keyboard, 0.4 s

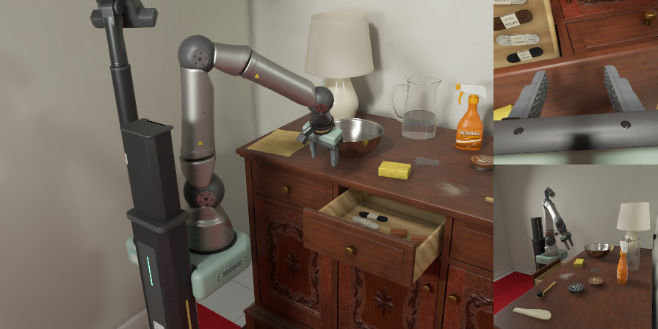R 196 656 1488, 10 93 35, -75 -16 64, 60. Base. Camera 896, -3 41 91, 100 6 0

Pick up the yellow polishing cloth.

> a40 r5 w99 k5 q3 l1
